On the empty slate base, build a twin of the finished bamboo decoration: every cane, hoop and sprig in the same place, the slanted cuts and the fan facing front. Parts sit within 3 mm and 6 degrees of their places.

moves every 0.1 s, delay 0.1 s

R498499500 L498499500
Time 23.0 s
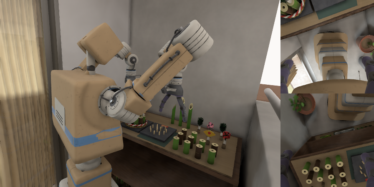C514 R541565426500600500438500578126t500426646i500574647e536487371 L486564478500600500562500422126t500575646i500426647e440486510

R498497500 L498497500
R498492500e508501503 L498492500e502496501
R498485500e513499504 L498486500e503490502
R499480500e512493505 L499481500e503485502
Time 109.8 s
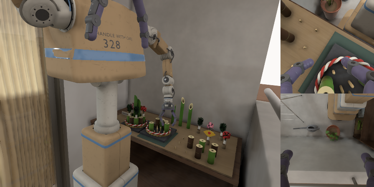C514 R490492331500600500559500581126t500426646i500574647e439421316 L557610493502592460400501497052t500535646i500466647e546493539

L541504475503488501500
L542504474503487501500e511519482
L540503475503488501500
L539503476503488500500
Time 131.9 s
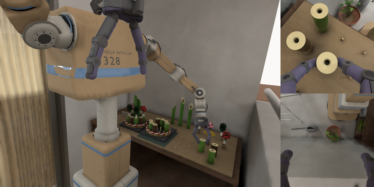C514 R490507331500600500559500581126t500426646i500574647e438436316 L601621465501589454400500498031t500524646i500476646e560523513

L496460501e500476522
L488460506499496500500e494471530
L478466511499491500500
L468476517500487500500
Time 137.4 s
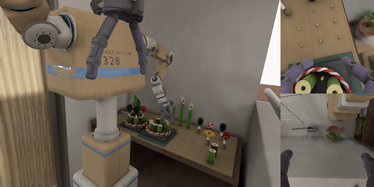C514 R490508331500600500559500581126t500426646i500574647e439436316 L556606491534588467428502431051t500534646i500466647e546498542

L546500474500515501500
L545501475500512501500
L545502474500510501500
L544504474500510501500
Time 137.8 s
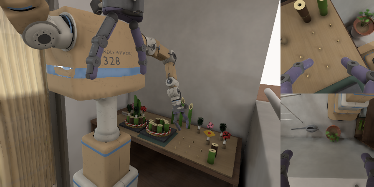C514 R490507331500600500559500581126t500426646i500574647e438436316 L576608479526588461415501447051t500534646i500466647e550498539

L545505473500509501500
L545506474500508501500
L545506473500507500500
L542507474501507500500
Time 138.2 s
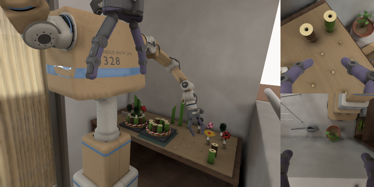C514 R490507331500600500559500581126t500426646i500574647e438436316 L596611467519588457409500459051t500534646i500466647e554510531

L540506475501506500500
L534505479501504500500
L525504485501503500500
L515502491
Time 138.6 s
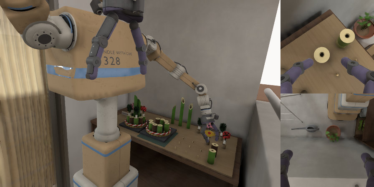C514 R491508331500600500559500581126t500426646i500574647e438436316 L612614456515588455406499466051t500534646i500466647e561520514

L506499496
hold
hold
hold
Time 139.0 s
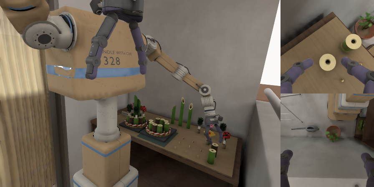C514 R490507331500600500559500581126t500426646i500574647e438436316 L615615455515588456406499467051t500534646i500466647e564522508

L498508500t500495500i500505500
L498517500
L498518500t500495500i500505500
L499513500500500499500t500495500i500505500
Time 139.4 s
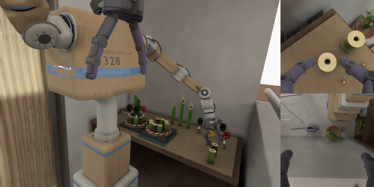C514 R490507331500600500559500581126t500426646i500574647e438436316 L615621455515588456406499467042t500530646i500470647e564525503

L498507500t500495500i500505500
Lt500495500i500505500
Lt500495500i500505500
Lt500495500i500505500
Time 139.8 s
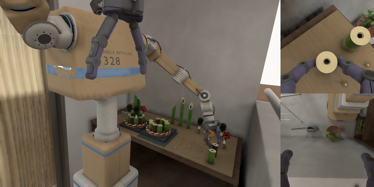C514 R490507331500600500559500581126t500426646i500574647e438436316 L615623455515588456406500467032t500524646i500475647e563526501

Lt500499500i500504499
L499496499t500496498i500509497
L499487499t500492497i500513495
L498475500t500491497i500513496e503485517
L497464501t500491497
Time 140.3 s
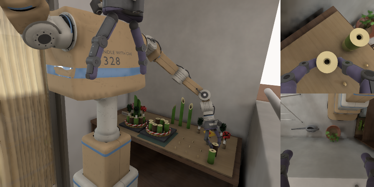C514 R490507331500600500559500581126t500426646i500574647e438436316 L616620454515588456406500467029t500523646i500477646e564523506

R498499500 L496458502500501500500
L489460507500506501500
L480466513500511501500
L473477519499515500500
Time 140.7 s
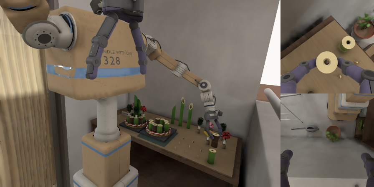C514 R490507331500600500559500581126t500426646i500574647e438436316 L614606456514589456405500470029t500523646i500477646e564516514

L467489523499518500500
L466495524500519501500
L465496524500519501500
L466496523499519501500
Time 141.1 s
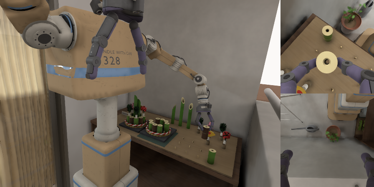C514 R490507331500600500559500581126t500426646i500574647e438436316 L601599465503589454400501494029t500523646i500477646e561508525

L466496524499519501500
L466497524500519500500
L465497524500519500500
L465496524500519501500
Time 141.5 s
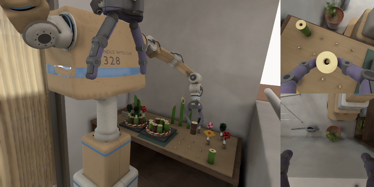C514 R490507331500600500559500581126t500426646i500574647e438436315 L587599476490588454402500522029t500523646i500477646e557501532

L466496523500518501500
L466497523500518500500
L466497523500519500500
L465496523500519501500
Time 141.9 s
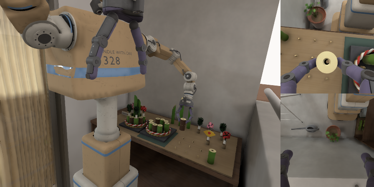C514 R490507331500600500559500581126t500426646i500574647e438436315 L573598487478588459412500548029t500523646i500477646e555495536

L466496523500518500500
L467497522500517500500
L469496520500517501500
L475497516500514501500
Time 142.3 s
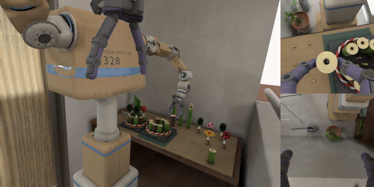C514 R490507331500600500559500581126t500426646i500574647e438436315 L559597498468588466428500570029t500523646i500477646e553489539

L483498512500509500500
L490498506
L496498501500501500500
hold
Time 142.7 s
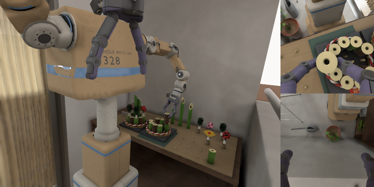C514 R490507331500600500559500581126t500426646i500574647e439436315 L551596503463588471439500579029t500523646i500477646e552486539

hold
L499506500499500500500
L499515501498500499500
L498521501498500499500
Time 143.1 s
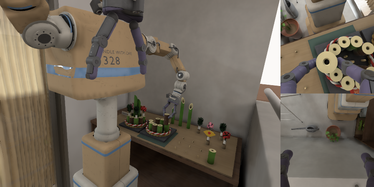C514 R490507331500600500559500581126t500426646i500574647e438436315 L551599503462588470440501580029t500523646i500477646e552487539

L497523502
L495520504
L494518506
L495517504
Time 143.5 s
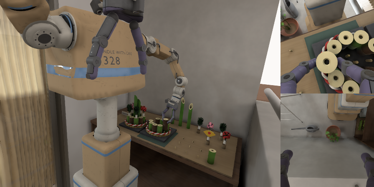C514 R491507331500600500559500581126t500426646i500574647e438436315 L550608505463587469440502580029t500523646i500477646e553495538

L497518501
L499518500
L499516500
L499509500
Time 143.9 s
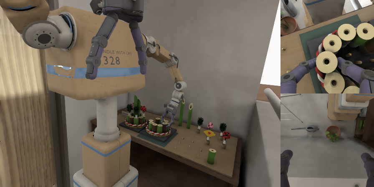C514 R490507331500600500559500581126t500426646i500574647e438436315 L549618505463587469440502580029t500523645i500477646e552505535

hold
hold
hold
Lt500496499i500506499
Lt500501500i500501500
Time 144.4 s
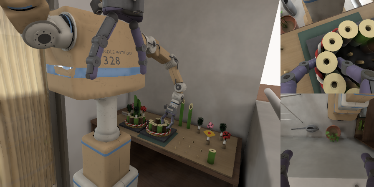C514 R490507331500600500559500581126t500426646i500574647e438436315 L549618505463588469440502580029t500523645i500477646e552505535

Lt500502500i500498500
Lt500504500i500496500
Lt500509500i500490500
Lt500509500
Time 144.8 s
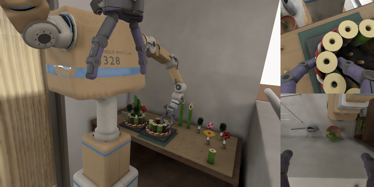C514 R490507331500600500559500581126t500426646i500574647e438436315 L549618505463588469440502580034t500526646i500475647e552505535

hold
hold
hold
hold
L499492499
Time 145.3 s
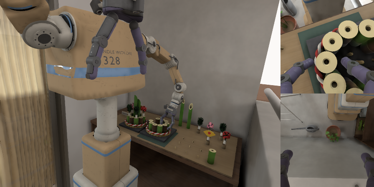C514 R490507331500600500559500581126t500426646i500574647e438436315 L549618505463588469440502580051t500534646i500466647e552505535

L499482499
L501474497500499500500
L506472492500496500500
L515478482500492500500
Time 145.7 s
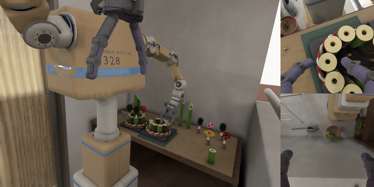C514 R490507331500600500559500581126t500426646i500574647e438436315 L550612505463588469439502579052t500535646i500466647e553499537

L525491471500488500500
L530501464500485500500
L532504462500484501500
L532504461500484500500e510519485
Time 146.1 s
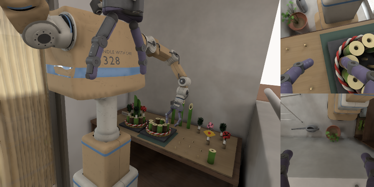C514 R490507331500600500559500581126t500426646i500574647e439436316 L560608493469588464427502568052t500535646i500466647e554499536

L532503461501484500500
L532502462501484500500
L533503461500483500500
L532503462500484499500
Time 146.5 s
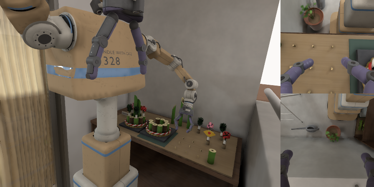C514 R490507331500600500559500581126t500426646i500574647e438436316 L574610476477588458412500548052t500535646i500466647e558508528

L532503462501484499500
L531503462501484499500
L532503461500483500500
L531504463500484500500
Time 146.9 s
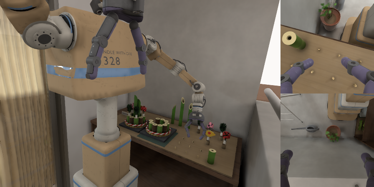C514 R490507331500600500559500581126t500426646i500574647e438436316 L590612457489588454403500523052t500535646i500466647e563518514

L530503464501485499500
L526502468501487499500
L519501476501490499500
L510500486500493499500
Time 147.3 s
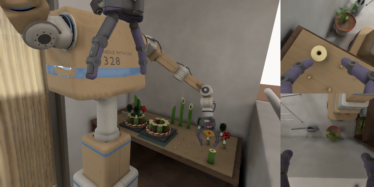C514 R491507331500600500559500581126t500426646i500574647e438436316 L602614443497588453400499504052t500535646i500466647e565522503

L503499495
hold
hold
hold
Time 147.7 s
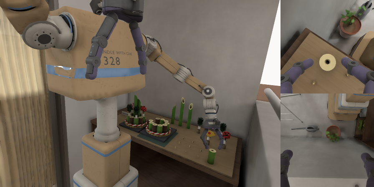C514 R490507331500600500559500581126t500426646i500574647e438436316 L605614439501588453400500498052t500535646i500466647e566523500

L499508500t500495500i500505500
L499517500
L499518500i500505500
L499514500t500496500i500505500
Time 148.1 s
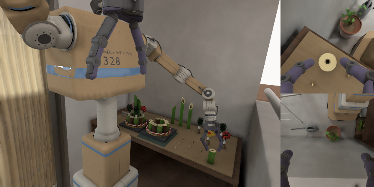C514 R490507331500600500559500581126t500426646i500574647e438436316 L605618439501588453400500498045t500531646i500469647e565525496

L499507500t500496500i500505500
L498501500t500496500i500505500
Lt500496500i500505500
Lt500496500i500505500
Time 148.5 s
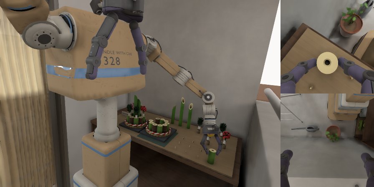C514 R490507330500600500559500581126t500426646i500574647e438436316 L605623439501588453400500498035t500526646i500475647e565527492

Lt500499500i500503499
L499496500t500496498i500508497
L499486500t500492497i500513495
L498473500t500491497
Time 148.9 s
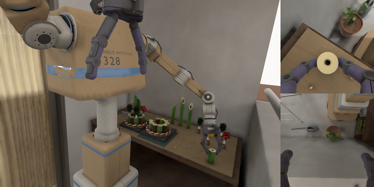C514 R490508330500600500559500581126t500426646i500574647e438436316 L605621439501588453400500498031t500525645i500477646e565526494

L497462501t500491498e505482524
L495457503500501500500t500492498i500510497
L489457511500504501500t500491498i500512497
L482463520500506501500
